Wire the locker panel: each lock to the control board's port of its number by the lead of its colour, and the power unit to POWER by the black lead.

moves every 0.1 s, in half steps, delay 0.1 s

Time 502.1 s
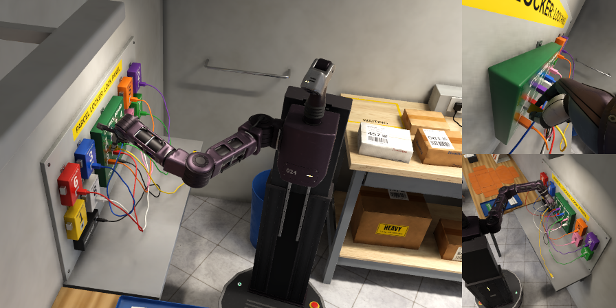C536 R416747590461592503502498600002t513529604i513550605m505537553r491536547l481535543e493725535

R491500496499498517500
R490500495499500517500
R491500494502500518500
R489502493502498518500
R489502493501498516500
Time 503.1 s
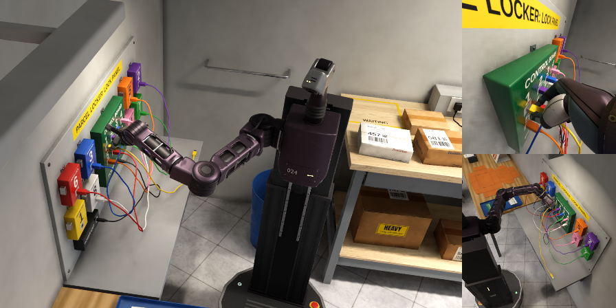C536 R415747590443582503502498600002t511530604i513551605m505537553r491536547l481535543e496730532

R502502496499500503500t500499500i500501500
R508502497498504501500t499497500i499502500
R518502498498506501500t499495500i500504499
R528502499500508500500t500493500i500504499m500499504r500500502l500500501
R530500503498510501500r500498505l501498503e512502493
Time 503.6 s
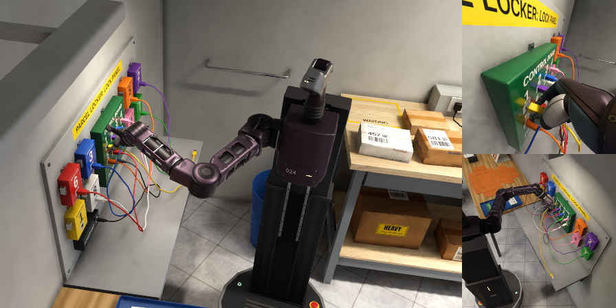C536 R417748589443582504505499600008t511526604i513555605m505537553r491536547l481535543e499731530

R525500503498508501500t501497500i500501500m500498504r500499503l501499503e507500496
R514500503498506501500m500500505r500499504l501499504e502500499
Ri500499500r500499504l500499503e497500502
R501498502m500501503l500499503
Rm500500502
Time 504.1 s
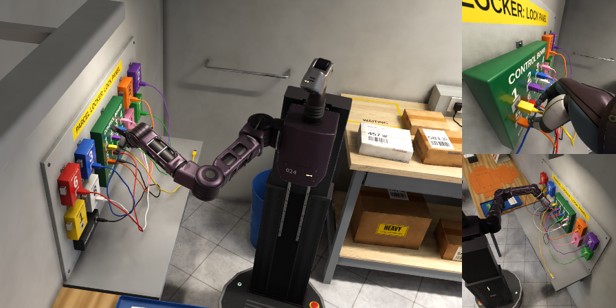C536 R420748590443582506511500599012t512522604i513557605m505536560r491534554l482533548e500730530

Rm500500502r500500501
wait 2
Rt500503500i500495500
R506498501
Rt500503501i500495500
Rt500503501i500495500
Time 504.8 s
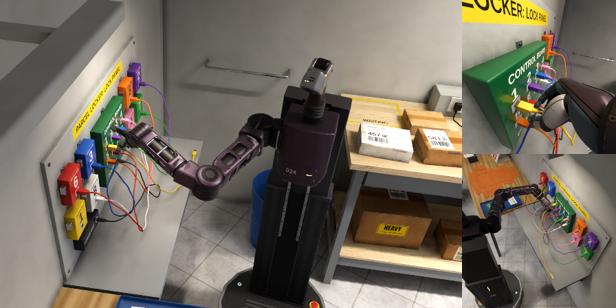C536 R421748590443582506511500599007t512524604i513553605m505536562r491534555l482533550e500730530

Rt500503500i500495500
Rt500505500i500495500
Rt500505500i500495500
Rt500505500i501494500
Rt501506500
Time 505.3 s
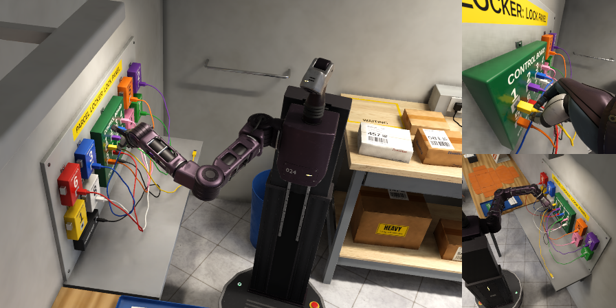C536 R421748590443582506511500599000t512529605i513547606m505536563r491534555l482533550e500730530

Rt501507498i501493498
Rt502516494i503484493m500500498r500500498l501500499
Rt503525489i505474488m500500497l501500498
Rt502517494i503482493r500500498
R500498500t502519493i503480492m500500497r500500498l501500498
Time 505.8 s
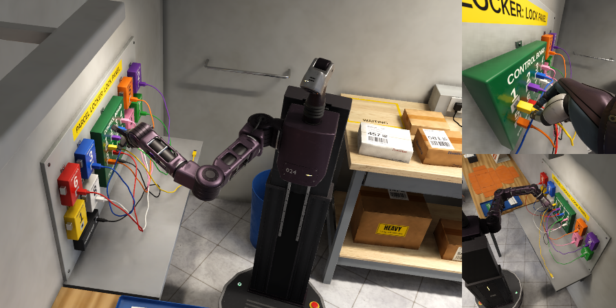C536 R421748590443582506511500599000t512531605i514545606m505536560r491534553l482533548e500730530

R499498498t502516494i503483493m500500497r500500498l501500498
R494498499t502519492i503480491r500500498
R489498497t503522491i504478490m500500497r500500498l500500498
R482498497t504525489i505476488r500500498
R475502497t504526488i505474486m500500497r500500498l500500498
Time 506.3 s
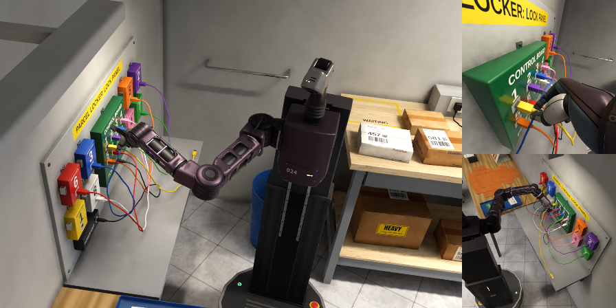C536 R420747590443582507511500599000t511531605i514545606m505536556r492534550l482533545e499730530

R470504497t505527487i506472485r500501498l500501498
R469506496t505526488m500501498r500501498
R470508493
R471506492
R470504490
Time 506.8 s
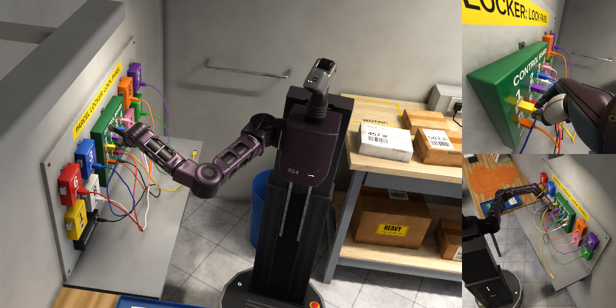C536 R419747589443582507512500599000t510533604i513546606m505537553r492535548l482534543e497731532

hold
R470504490
R470504490501496502500
hold
hold
R478504495t505521490i505473487r500501500l500501500
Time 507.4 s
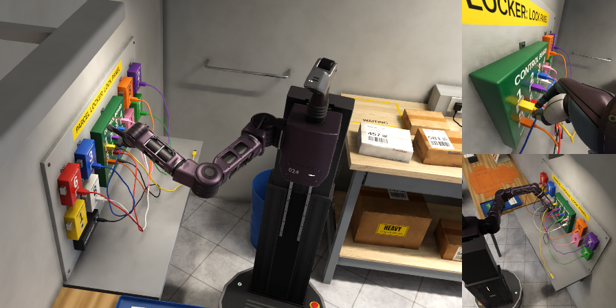C536 R419747589444582507512500599000t510534604i513547607m505537553r492535548l482534543e497731532

R487500494t504508496i503486494m500500504r500500503l500500502
R502492496t503493500i500503498m500499508r500501504l500499505
R517482497t502488501i500509499m500499505r500499506l500499504
R536466497t501487501i499509498m500500502r500500503
R550452497t500492500m500500502l500500501e526470481
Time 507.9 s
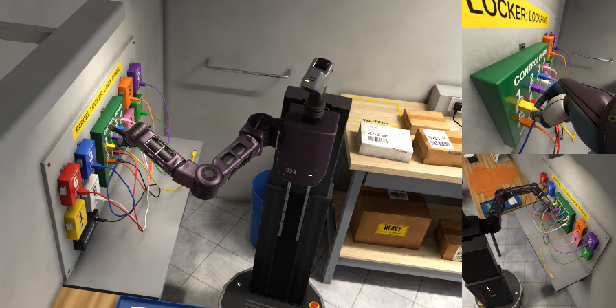C536 R420746589443582506511500599006t513526604i513553605m505536559r492534553l482533547e501729529

R553442498t500498500i500502500r500500502l500500501e526464481
R547444499l500500501e521464485
R541456505502500496500i500499501m500500502l500500501
R540470515507498493500r500499501l501500502
R546494528511496488500
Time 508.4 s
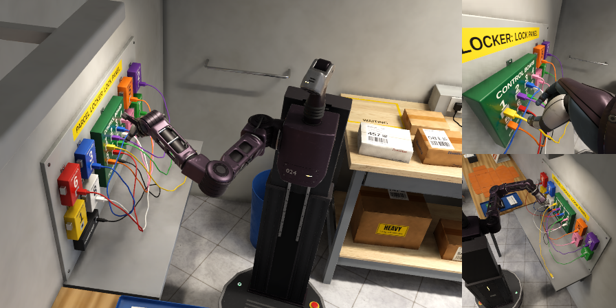C536 R432733589444582507510498599012t513522604i513557605m505536562r492534555l482533549e507722525

R553516543517494482500
R557538554521492477500
R561554563525490475500
R560562566526490474500
R561562568526490474500e502538503
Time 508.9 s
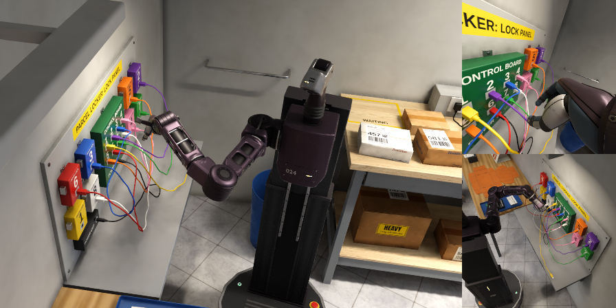C536 R446741602458589519501480598012t513522604i513557606m505536563r492533556l482533550e510728524

R558560567526490474500e499534506
R554558568525490472500
R543556570523488472500
R535554572517486471500
R525548574513484468500e452550540
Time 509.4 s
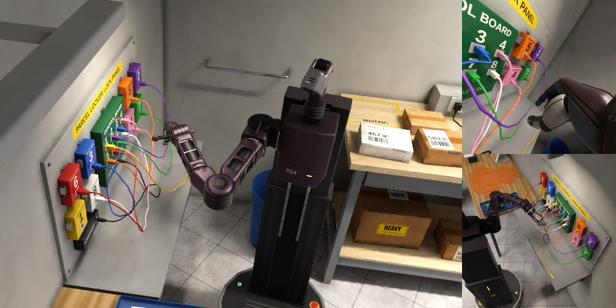C536 R459757620477591535484461591012t513522604i513557606m505536563r492533556l482533550e506738527

R519546576512482467500
R514544576512480467500
R513542574512480467500
R513542574510480468500
R513542574510480468500
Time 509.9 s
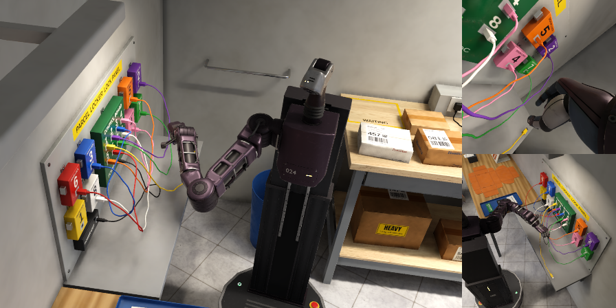C536 R464769640498590543457460581012t513522604i513557606m505536563r492533556l482533550e495756543

R512542573511480469500
R513542570511480469500
R517542565511478472500
R522542557510474475500
R523540549511472476500
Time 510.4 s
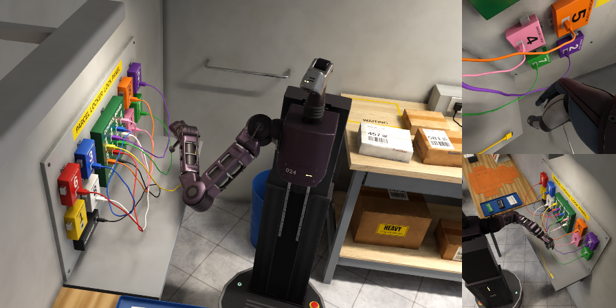C536 R467780659512584553433467567012t513522604i513557606m505536563r492533556l482533550e495775563

R525538544510470478500
R528538541510468478500
R528538541511468479500
R528538541509468480500
R527536540509468480500
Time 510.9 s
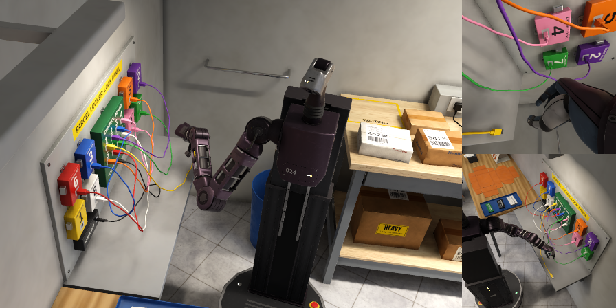C536 R474791671512576564412478543012t513522604i513557606m505536563r492533556l482533550e510792580

R529536539509468480500
R529538539509468480500
R526540538509470480500
R523542533508474483500
R519542523504480488500
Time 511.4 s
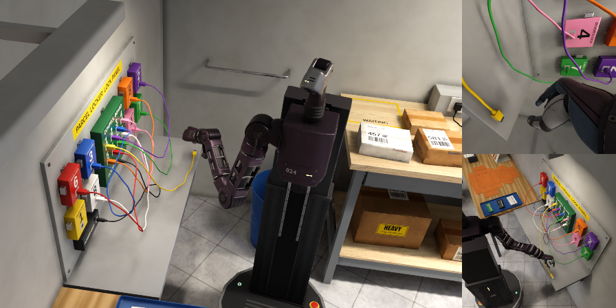C536 R480801682506569573401493515012t513522604i513557606m505536563r492533556l482533550e529799596

R514542515504486491500
R507536507502492496500
R503528501502496499500e510502496
R501516497
hold
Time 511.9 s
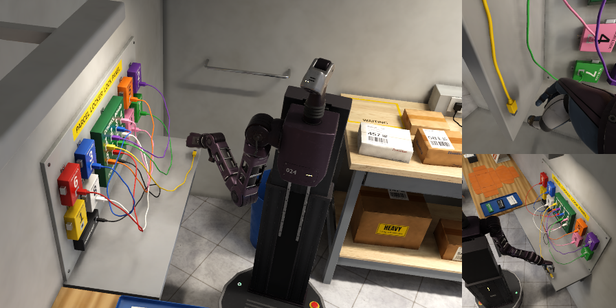C536 R483810685503567574400498506012t513522604i513557606m505536563r492533556l482533550e536800598

R501500497
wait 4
R500498496
hold
hold
hold
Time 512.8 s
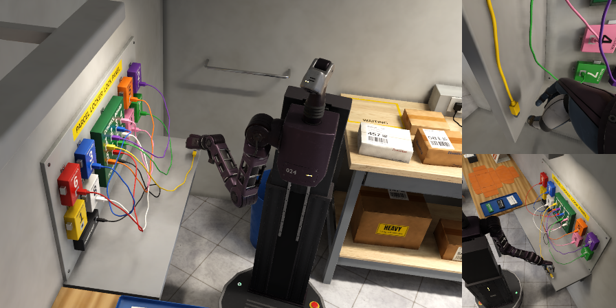C536 R482810685503567574400498506012t513522604i513557606m505536563r492533556l482533550e536800598

R502508499499500498500
R501520502498500497500
R500532504497500495500
R499536506497500495500
R499534503500500496500
R500528500
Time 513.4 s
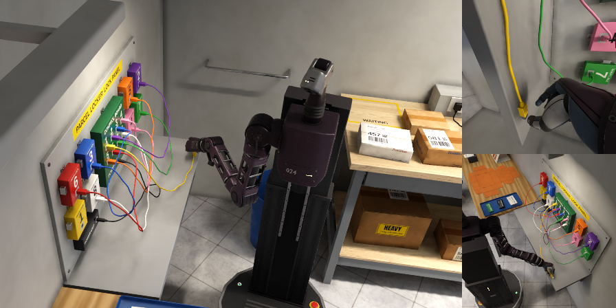C536 R482817686506568573400502506012t513522604i513557606m505536563r492533556l482533550e536800599

R502522499499500498500
R502514499
R502508499
R501502497
hold
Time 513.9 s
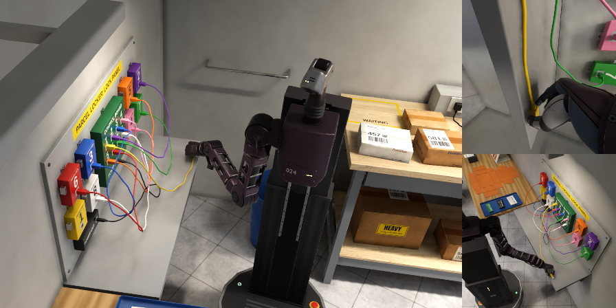C536 R482822686506568573400503506012t513522604i513557606m505536563r492533556l482533550e537800599

Rt500505500i501494500
hold
Ri501493500
Rt500504500i501493499
Rt500504500i501492499
Rt500502499i501495498
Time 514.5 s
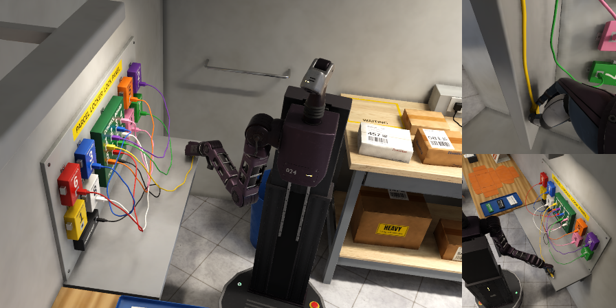C536 R482822686506568573400502506005t513527605i513552606m505536563r492533556l482533550e536800599

Rt500507498i501491497m500500498r500500498l500500499
Rt501512496i502487495m500500497r500500497l500500498
Rt501513495
Rt501513496i502487496m500500497r500500497l500500498
R502498499l501500498
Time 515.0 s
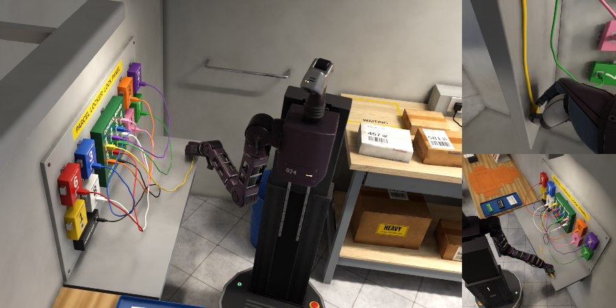C536 R482822686506568573400503506003t513528604i513550605m505536560r492533553l482533548e536800599

R502492499i502486495m500500497r500500498e493500497
R502480499t501511497i502488496r500500498l500500498e492498498
R501464497501498502500t501507498i501493498m500500497r500500498l500500498e493498504
R500450496501496502500t501506498i501494498
R495440492498490501500m500501498r499501499l500501499
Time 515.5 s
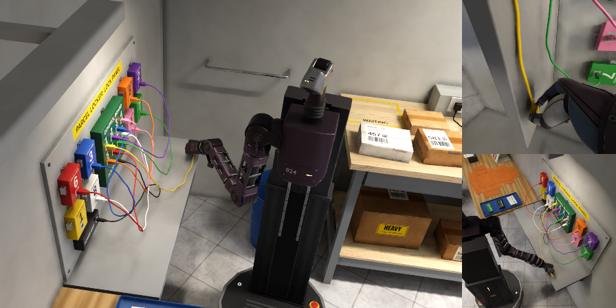C536 R482817686505568573400502505004t513527604i513550606m505537556r492533550l482533545e536800600

R489436486494482501500
R484438482492474503500m500500501r500502500
R479442478492466503500t501508498i501493498m500500501
R475442475490462504500t501509498i501491498m500500499r500501499e524488565
R475444475490460504500t501510497i501490497l500500499e536480581
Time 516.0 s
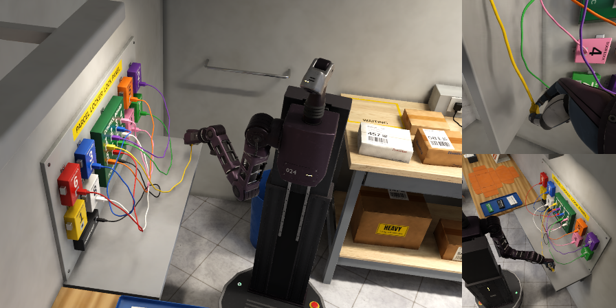C536 R477801682489572569401500484004t513527604i513550606m506537556r492535549l482534545e539798612

R475444475490460504500t501511497i502488496m500500498r500501498e544472590
R477444474490460504500t501512496i502487495l500501499e536468588
R474446474489460505500t501513496i502487495l500501499e527462585
R473446472489460505500e525454586
R474448469490460504500e525446581
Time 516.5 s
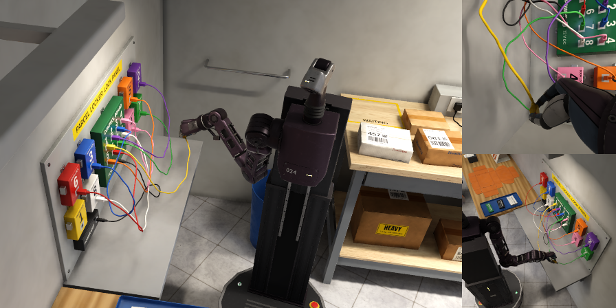C536 R470788675465577554413495451004t513527604i513550606m506537553r492536547l482535543e548789634

R477452463490462504500e522446573
R482464448491466501500e522452557
R486476429494470499500e523458545
R488486409498472497500e522468531
R491496395500474496500e508482516
